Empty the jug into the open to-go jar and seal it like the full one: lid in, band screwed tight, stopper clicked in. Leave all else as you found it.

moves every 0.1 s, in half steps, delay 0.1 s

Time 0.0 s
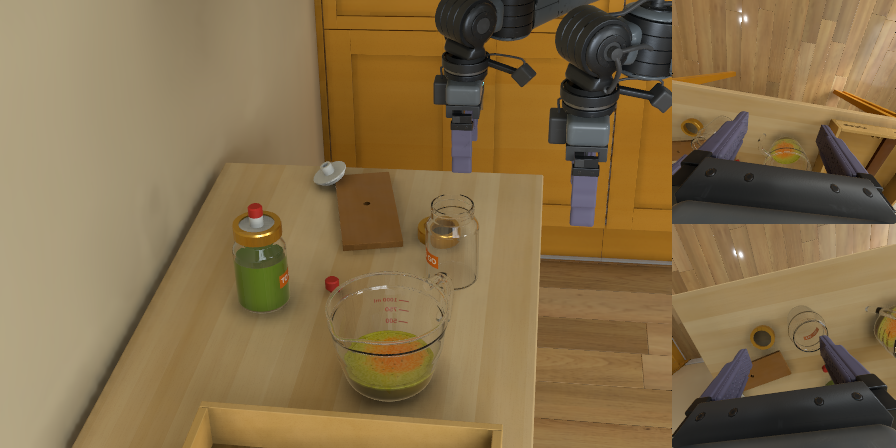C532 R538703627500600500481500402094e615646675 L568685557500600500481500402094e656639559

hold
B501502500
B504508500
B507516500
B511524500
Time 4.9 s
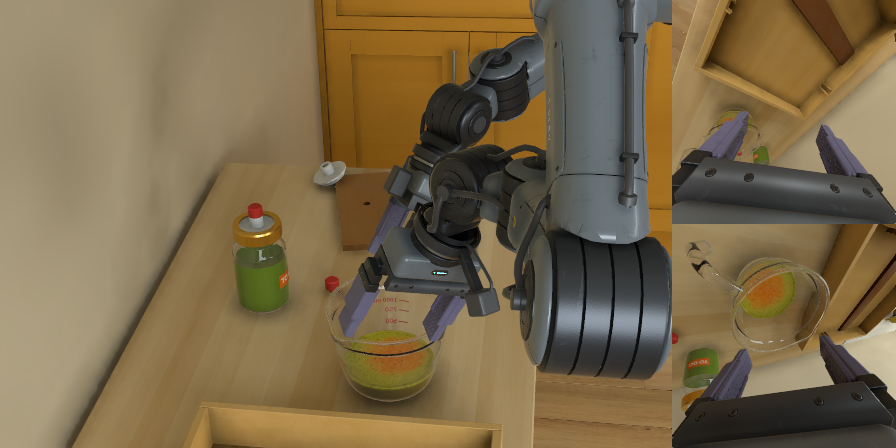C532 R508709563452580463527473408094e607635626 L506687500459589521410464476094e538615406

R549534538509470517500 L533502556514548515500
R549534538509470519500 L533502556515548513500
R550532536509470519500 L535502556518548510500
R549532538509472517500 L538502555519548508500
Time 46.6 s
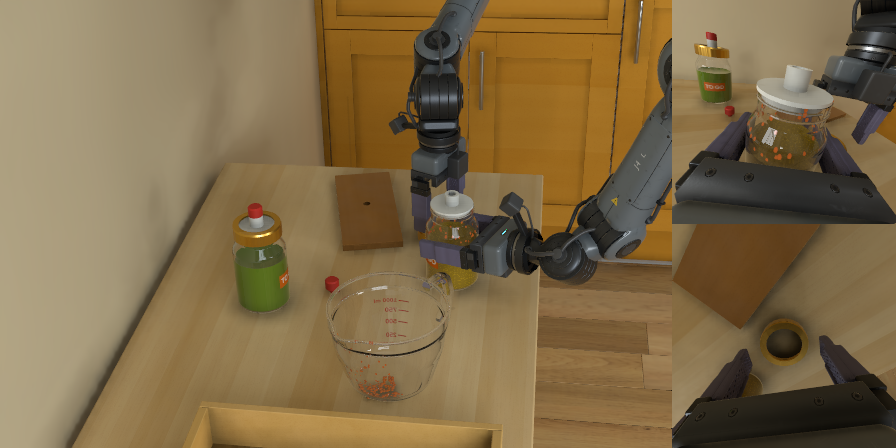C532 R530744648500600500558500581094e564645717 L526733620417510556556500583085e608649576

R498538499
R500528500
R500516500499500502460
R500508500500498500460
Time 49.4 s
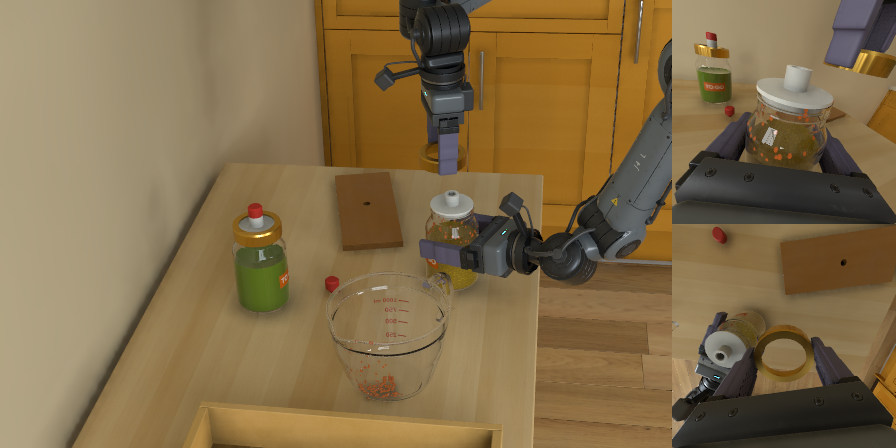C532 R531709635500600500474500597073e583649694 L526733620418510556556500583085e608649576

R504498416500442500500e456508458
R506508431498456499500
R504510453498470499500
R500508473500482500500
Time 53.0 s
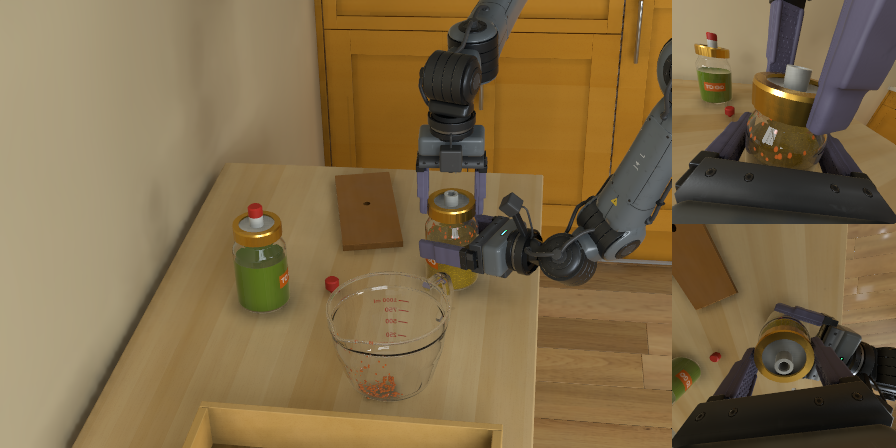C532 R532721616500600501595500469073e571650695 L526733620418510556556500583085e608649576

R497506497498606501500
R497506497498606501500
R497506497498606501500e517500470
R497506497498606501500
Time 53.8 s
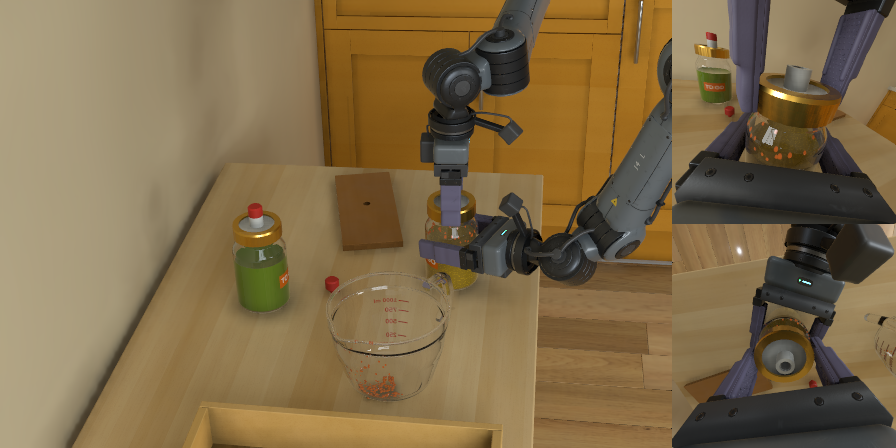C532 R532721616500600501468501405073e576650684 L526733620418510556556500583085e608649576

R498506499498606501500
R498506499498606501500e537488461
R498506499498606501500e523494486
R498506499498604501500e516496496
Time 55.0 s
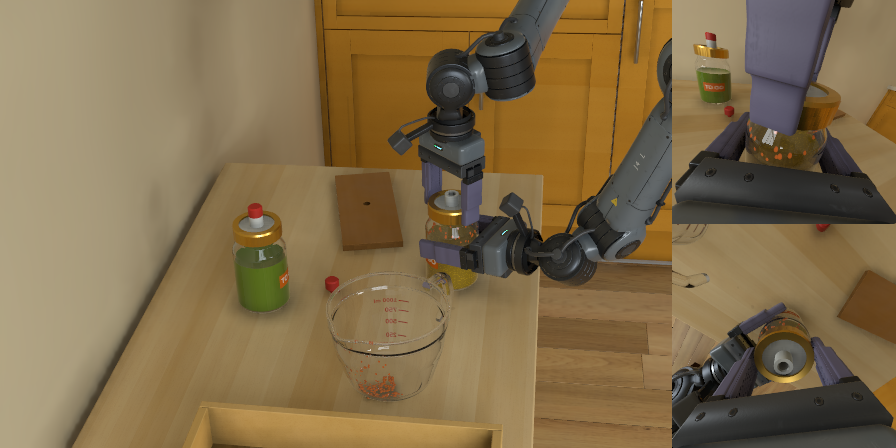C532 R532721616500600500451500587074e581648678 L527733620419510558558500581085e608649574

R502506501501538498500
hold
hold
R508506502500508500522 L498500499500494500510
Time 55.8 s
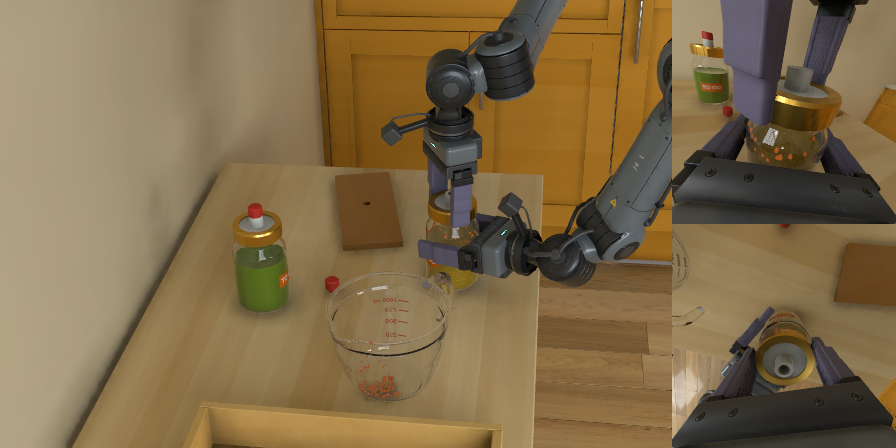C532 R531722616499600500471500596089e582648677 L526733620418510557557501582094e608649575

hold
R499498498500500500500
R501494498500492500500 L508498494
R500486500500480500500 L521494485
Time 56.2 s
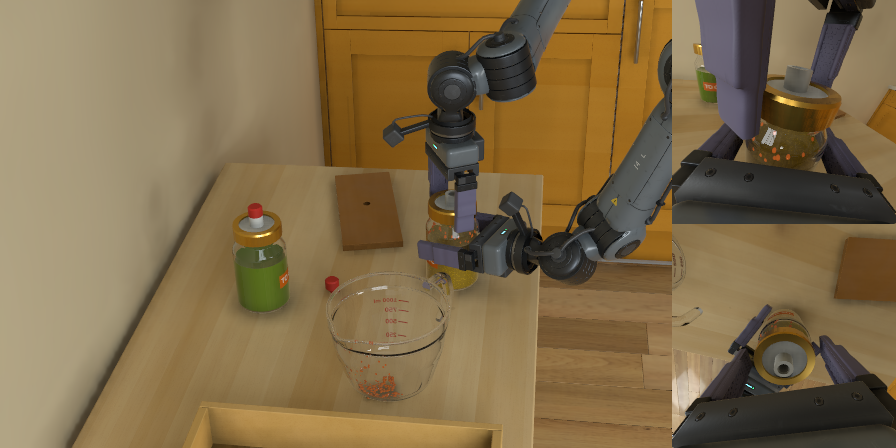C532 R532722616500600500471500596094e581648677 L527733620418510556556500583094e609649574

R500474500500462500500 L542486471
R496464499500444500474e437512550 L558480459
R484460497501432498500e428508552 L571476450
R467460498501424498500e437502535 L575474451502500501500
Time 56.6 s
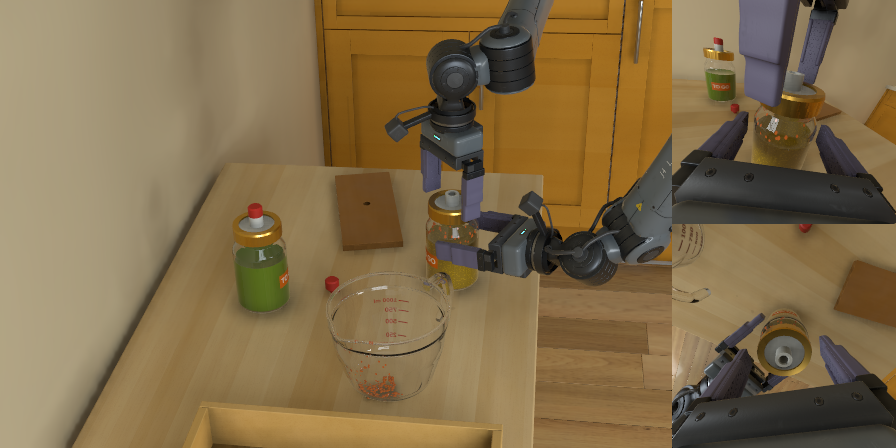C532 R531715616499600500441500580094e569650687 L537730613417511555556501583094e620647557

R438470492501420498500 L571474452
R414486487500422500500 L563478456
R407512489500422500500 L545484468
R413536491500422500500 L528490483
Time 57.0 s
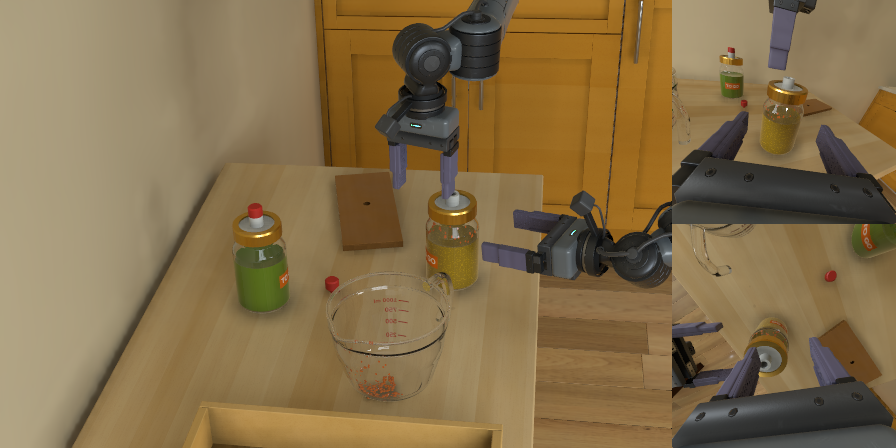C532 R516711614500600500405499532068e563650683 L552725603417511555556500583094e630643545

R421558493500422500500 L512496493
R426572490498422499500
R430578491498422499500 L500500500
R433578493498424501500
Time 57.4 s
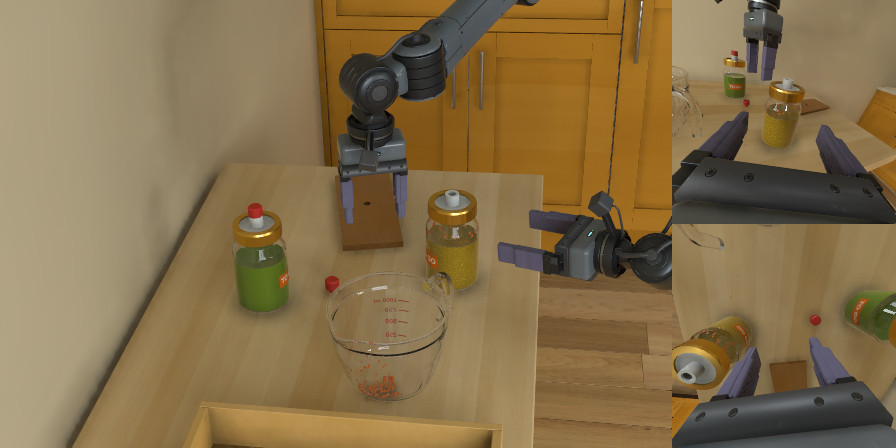C532 R499724612501600501404501473068e559648671 L554724601417510556556500583094e631642544

R442568493498434501500
R452556494499448502500
R466538494499464502500
R480522498500478500500
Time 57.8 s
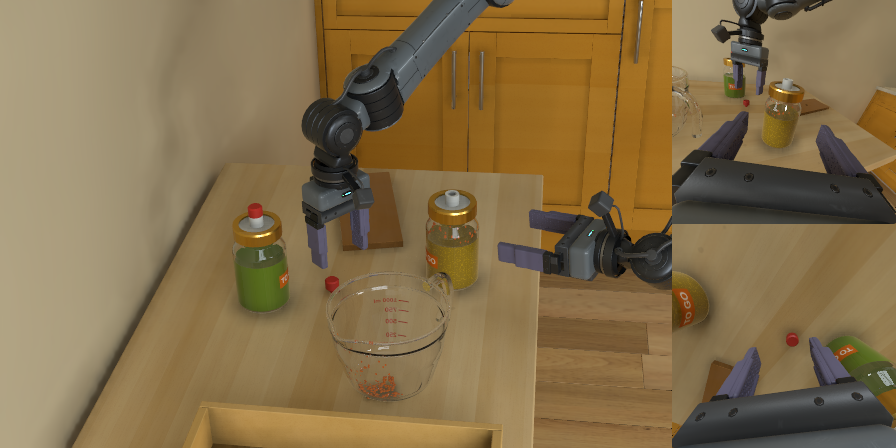C532 R487738611500600500426500433068e546644665 L554724601417510556556500583094e631642544

R492512500
hold
hold
hold
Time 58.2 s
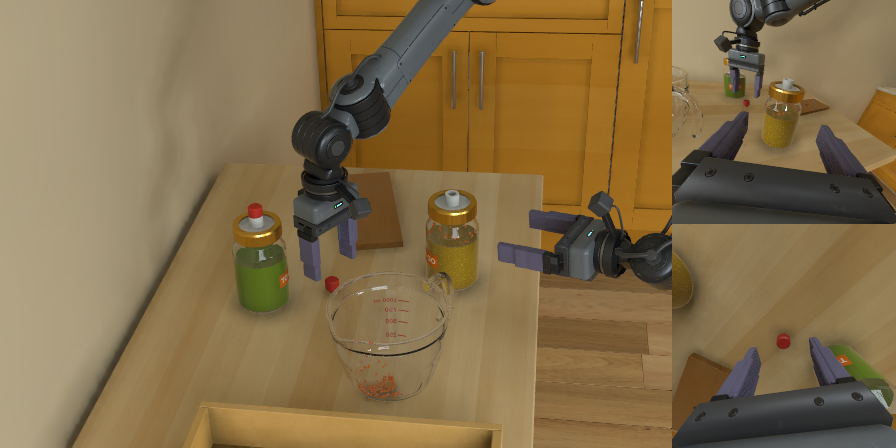C532 R485740610500600500431500428068e544643664 L554724601417510556556500583094e631642544

hold
hold
R502500501
hold
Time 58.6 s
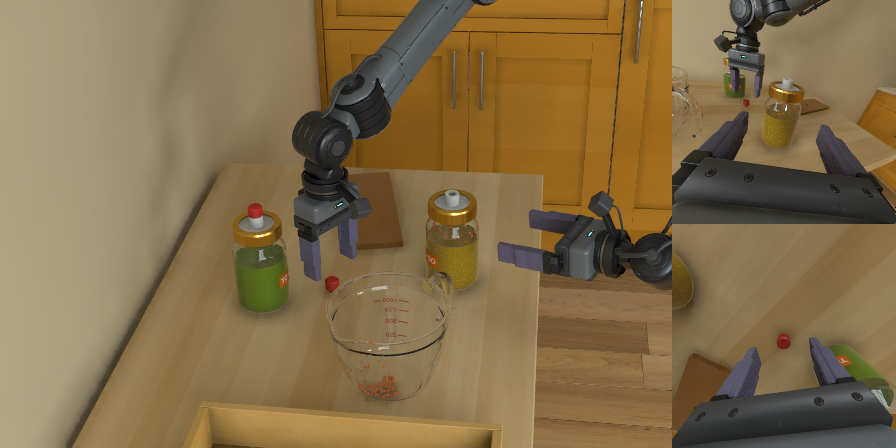C532 R485740610500600500431500428068e544643664 L554724601418510556556500583094e631642544

hold
hold
R500508500500500500474
R502518501
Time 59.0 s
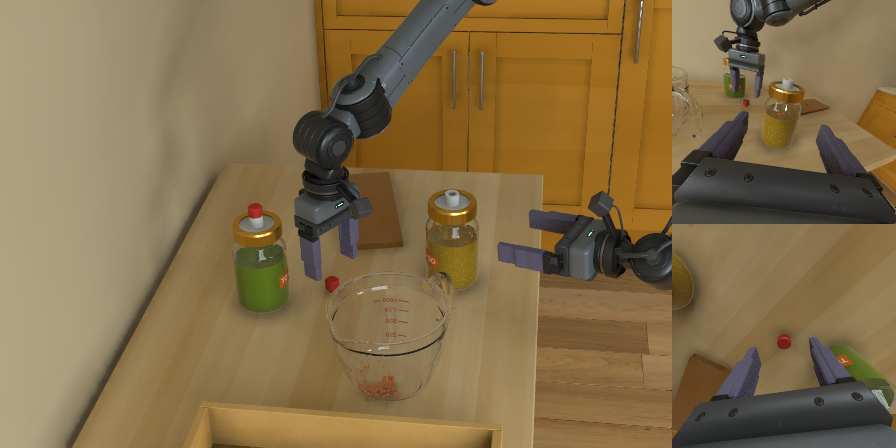C532 R485740610500600500431500428068e544643664 L554724601418510556556500583094e631642544

R500530500
R498538499
R499530498
R501518498500500500460
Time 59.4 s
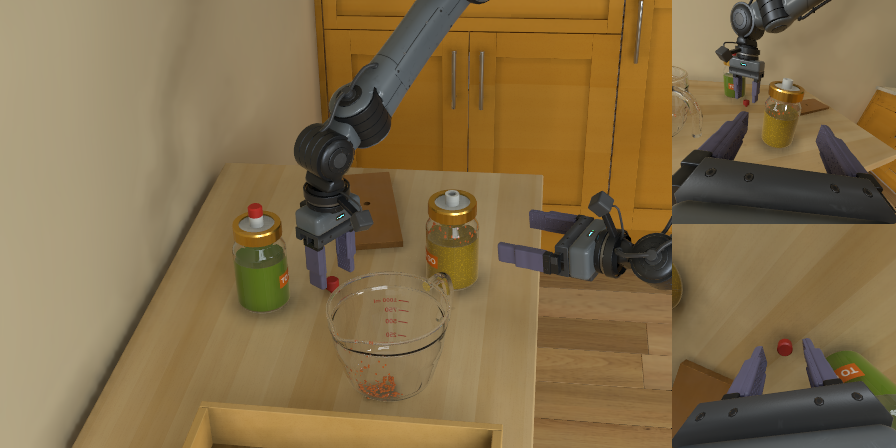C532 R485747610500600500431500428042e540640660 L554724601417510556556500583094e631642544

R500510500500500500460
R499506502500500500472
hold
hold
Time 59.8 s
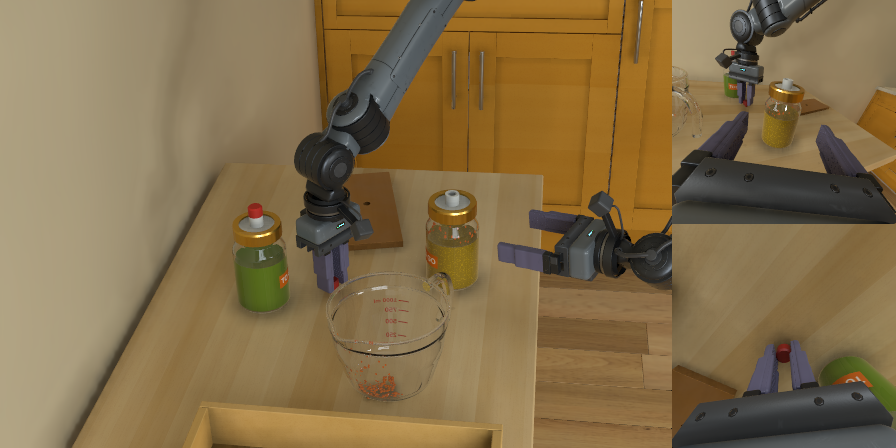C532 R485749610500600500431500428020e538639659 L554724601417510556556500583094e631642544

R499490502
R502474501
R510450501e542528542
R522430504e553532553
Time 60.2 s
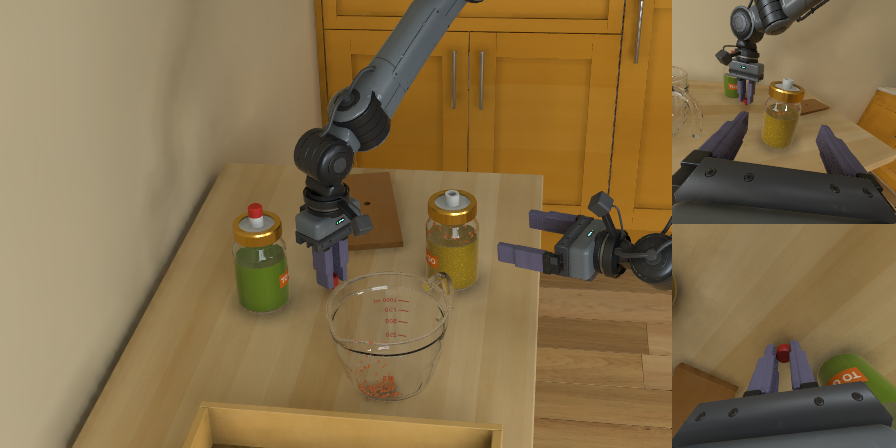C532 R486745610500600500431500428020e544643664 L554724601418510556556500583094e631642544

R542422506
R557422506
R567424507
R569426508500500500500
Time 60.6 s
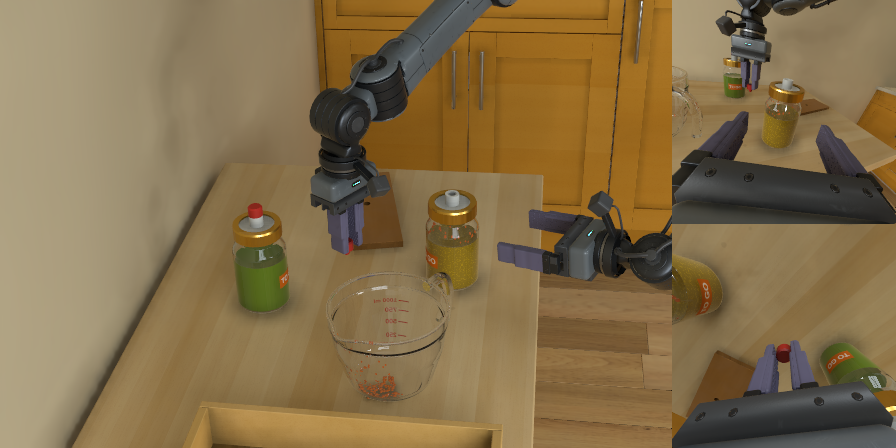C532 R495727612500600500431500428020e557649676 L554724601418510556556500583094e631642544

R570430509
R575436508
R581444510
R585452509
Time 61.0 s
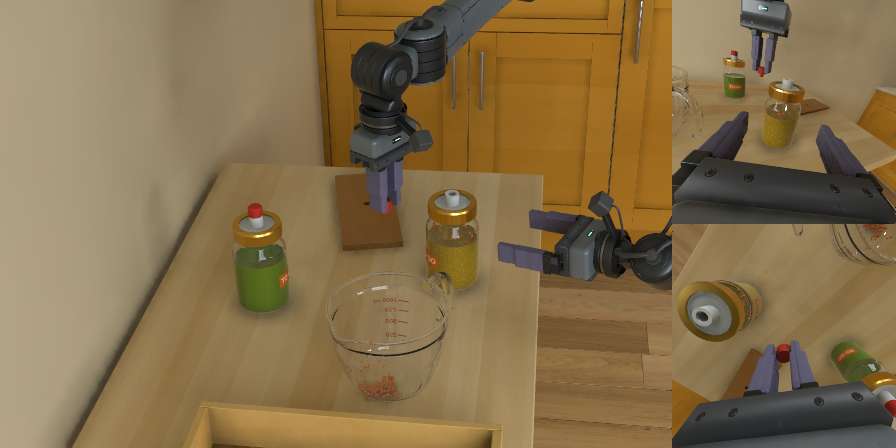C532 R511712613499600500431499428020e566650688 L554724601418510556556500583094e631642544

R587466509
R581476510
R560486508
R536494505
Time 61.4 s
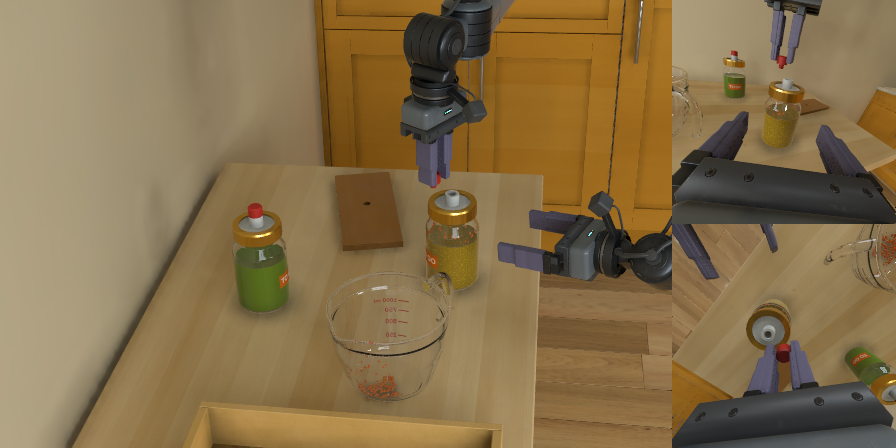C532 R529705615499600500431499428020e568650697 L554724601418510556556500583094e631642544

R516498501
hold
R500500500
hold
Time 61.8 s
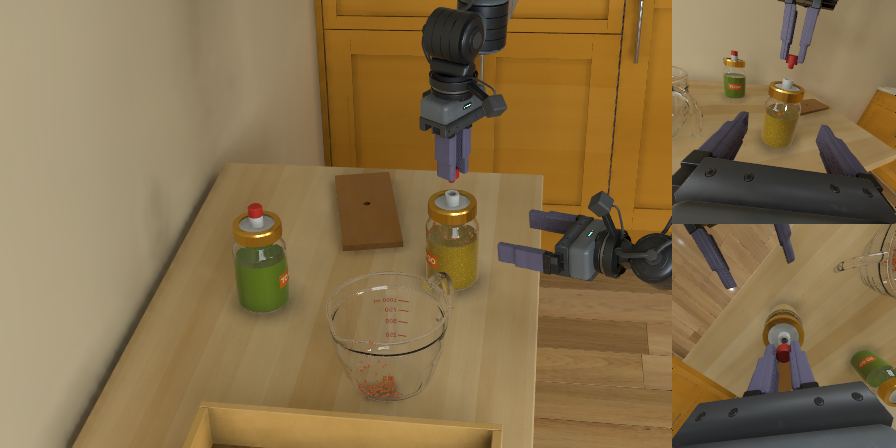C532 R532705616500600500431500428020e568650698 L554724601418510556556500583094e631642544

R500502500
R501510498
R502520499
R502526499
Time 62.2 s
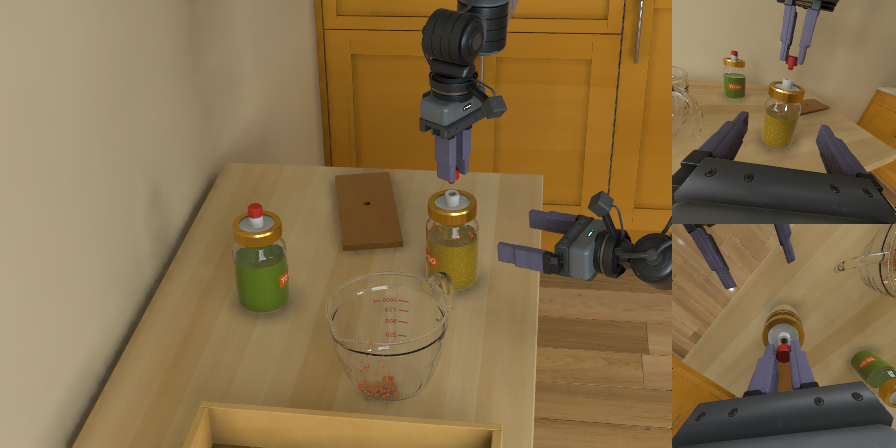C532 R532706616500600500431500428020e569650698 L554724601417510556556500583094e631642544

R501528498
R500528500
R499524502
R500520500
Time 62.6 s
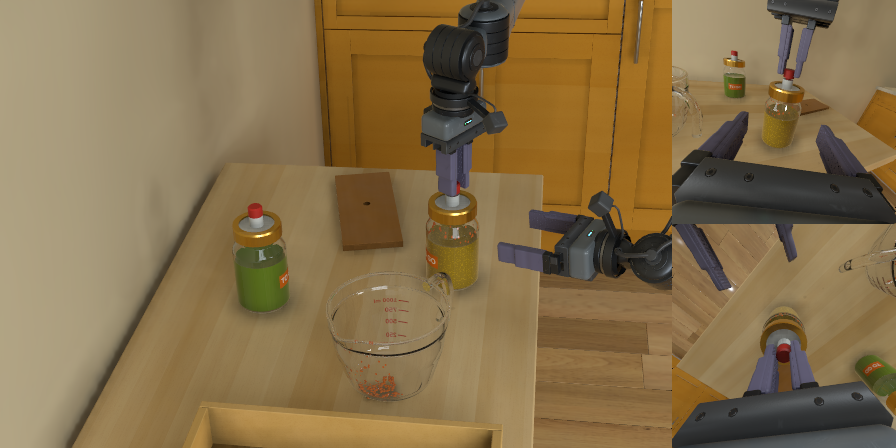C532 R533712616500600500431500428020e570650697 L554724602418510556556500583094e631642544

R502524501
R502524501
hold
hold
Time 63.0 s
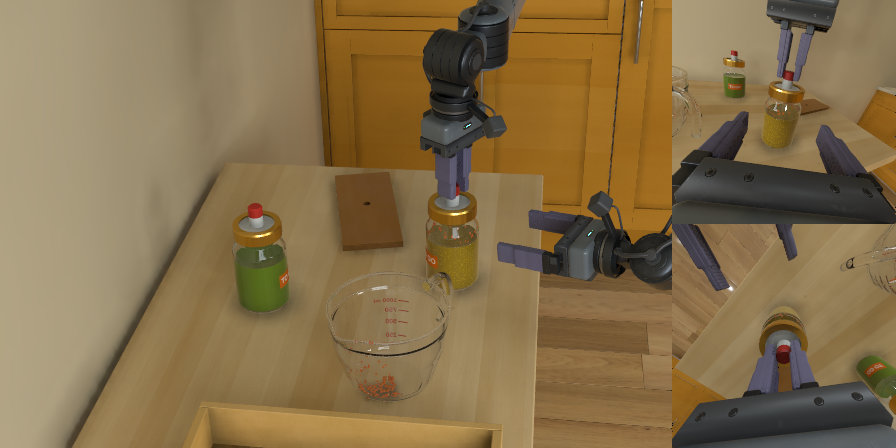C532 R533713616500600500430500428020e570650697 L554724602418510556556500583094e631642545

hold
R502512501
R502506499
R502500499
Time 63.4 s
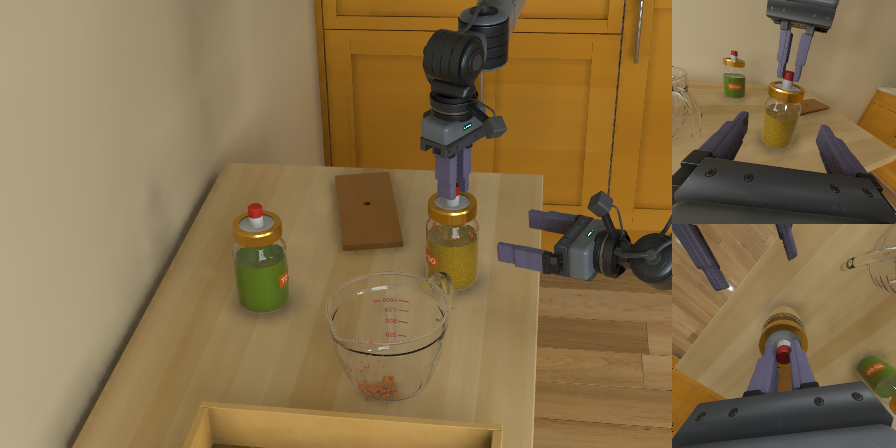C532 R533713616500600500430500428020e570650697 L554724601417510556556500583094e631642544

R502496499
hold
R500494500
R498494499
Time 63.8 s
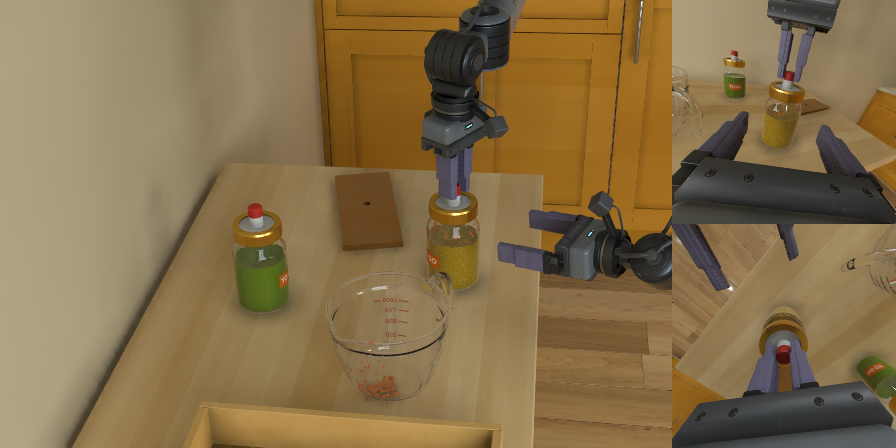C532 R533713616500600500431500428020e570650697 L554724601418510556556500583094e631642544

hold
hold
hold
hold
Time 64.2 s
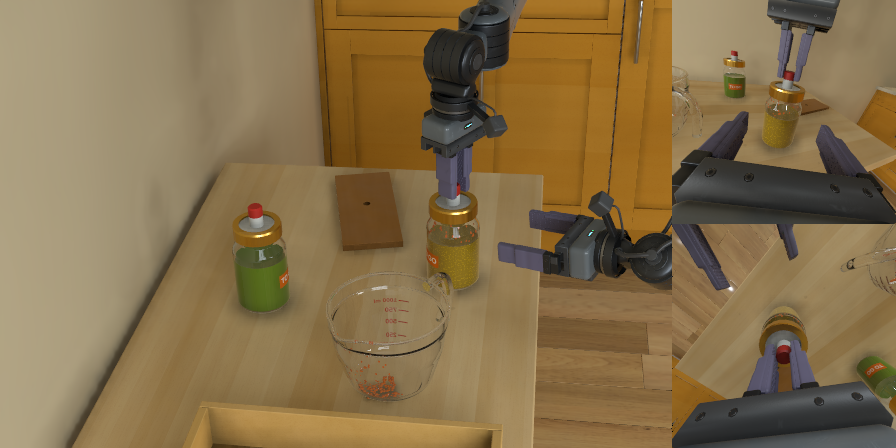C532 R533713616500600500431500428020e570650697 L554724601418510556556500583094e631642544

R500502500
R500506500500502500513
hold
hold
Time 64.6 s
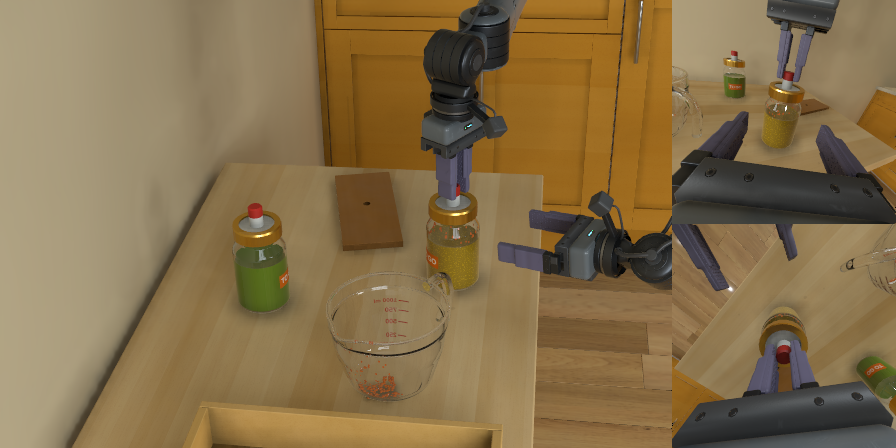C532 R533713615500600500430500429020e570650697 L554724601418510556556500583094e631642544

hold
hold
R500502500
R500498500
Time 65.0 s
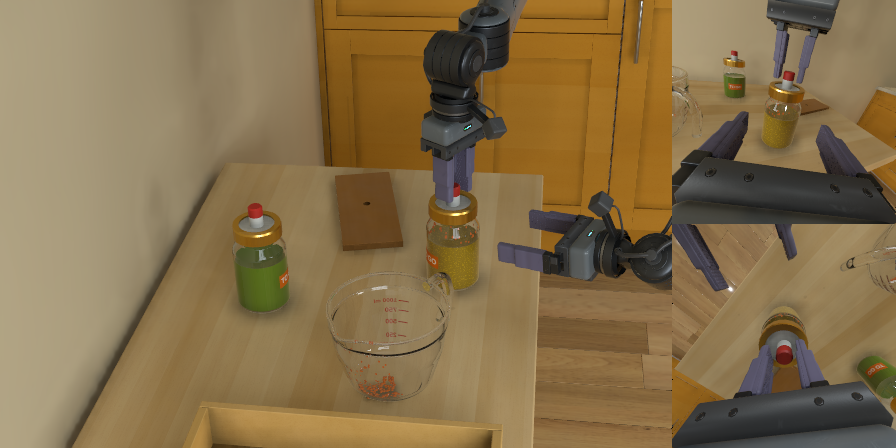C532 R533713616500600500430500429033e570650697 L554724601418510556556500583094e631642544

R500488500
R499474504500500500540
R495456515500500500540
R490446534500500500540
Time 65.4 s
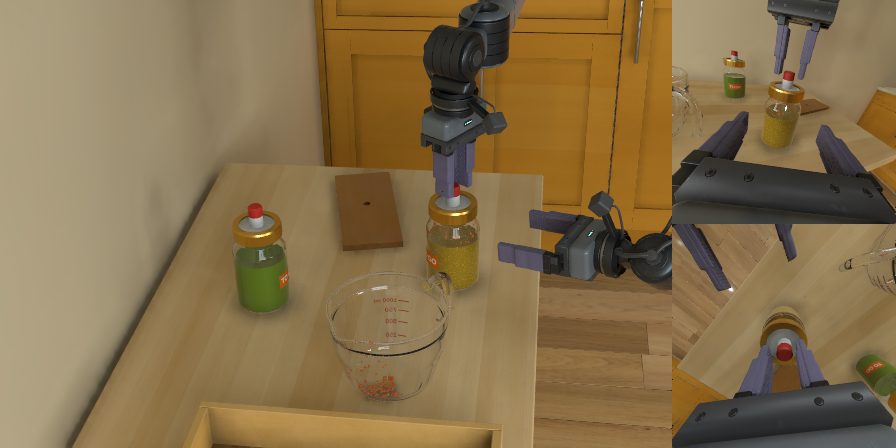C532 R533709616500600500430500429033e569649699 L554724601418510556556500583094e631642544

R481456563500500500540
R477474585501500498540e539488551
R476484589500500500540e549486546
R478486581502498501532e545486537
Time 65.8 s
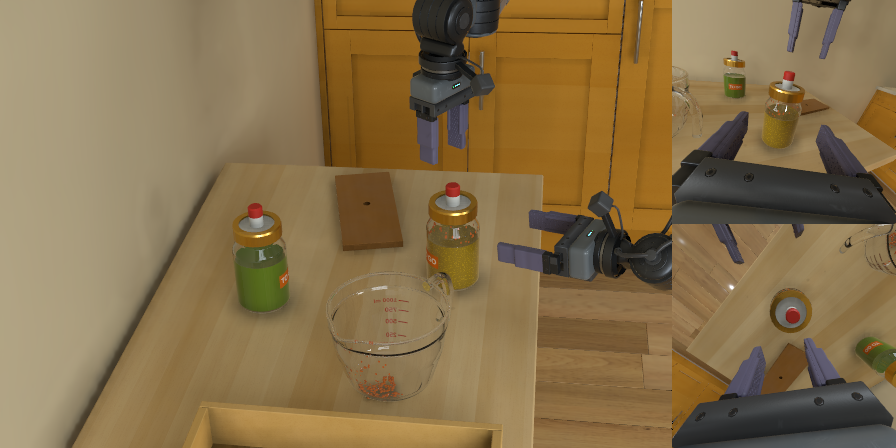C532 R528700631500600499430500429069e577647709 L554724601418510556556500583094e631642544

R484490560e532490524
R490494534e519494512
R495498515e507496506
Re499498504
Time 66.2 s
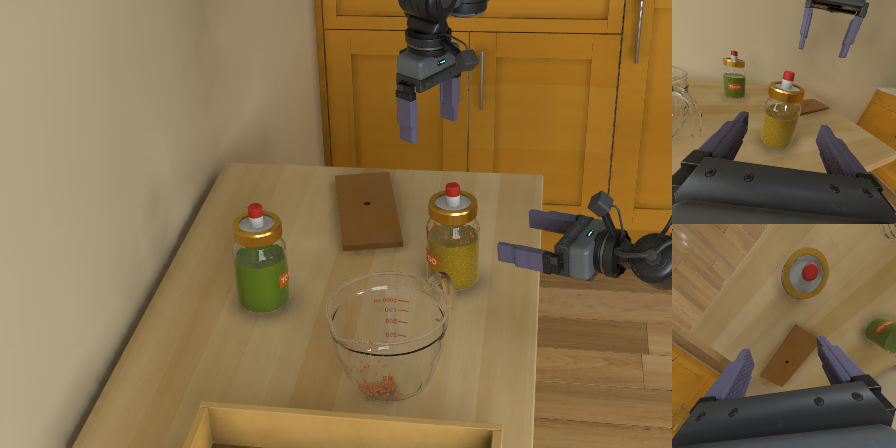C532 R525698642500600500431500428094e582645712 L554724601418510556556500583094e631642544

hold
R500500500
hold
hold
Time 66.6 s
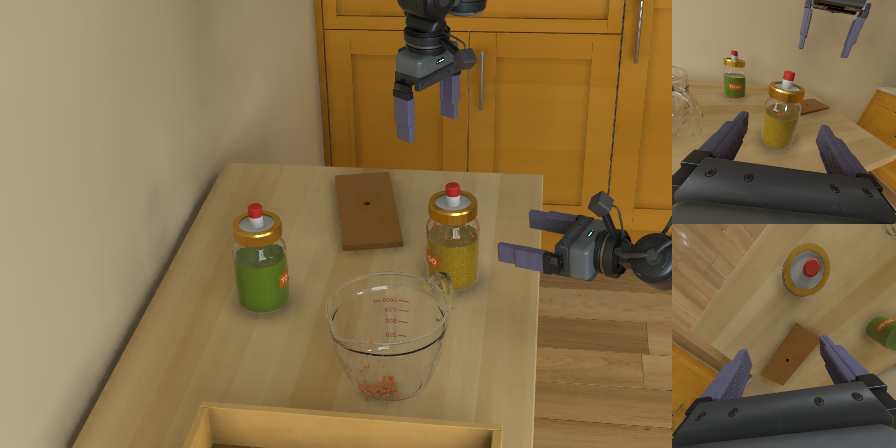C532 R525698643500600500431500428094e582645713 L554724601418510556556500583094e631642544

hold
hold
hold
hold
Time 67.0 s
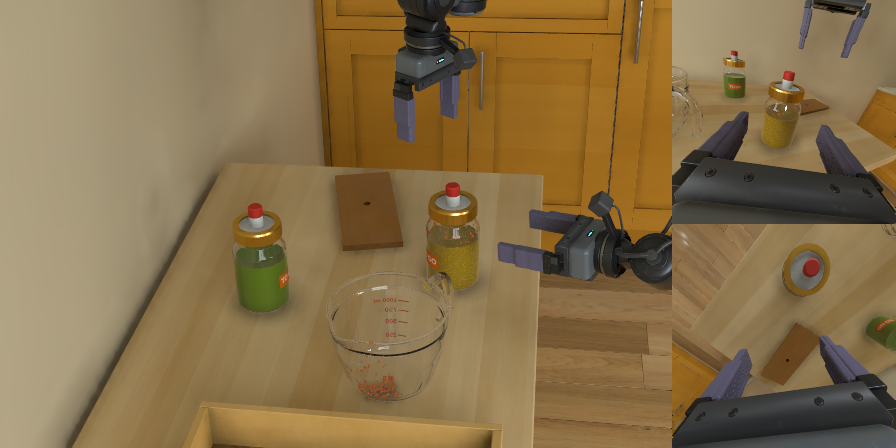C532 R525698643500600500431500428094e582645713 L554724601418510556556500583094e631642544

hold
hold
hold
hold
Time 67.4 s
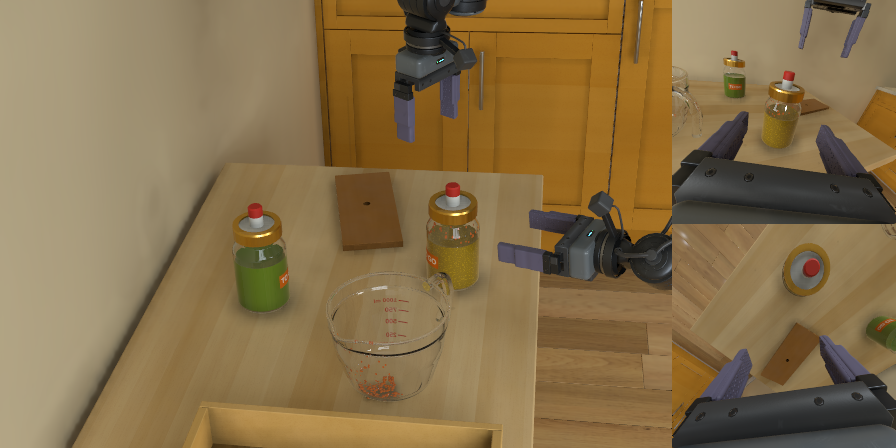C532 R525698643500600500431500428094e582645713 L554724601418510556556500583094e631642544

hold
hold
hold
hold
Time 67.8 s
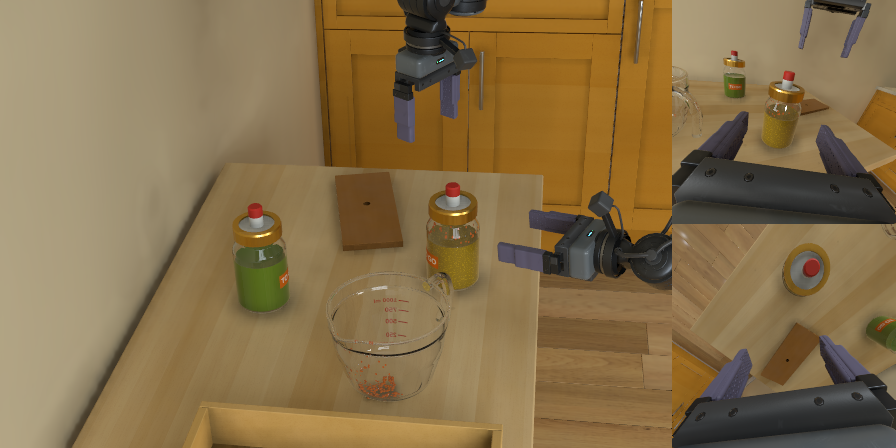C532 R525698643500600500431500428094e582645713 L554724601418510556556500583094e631642544

done
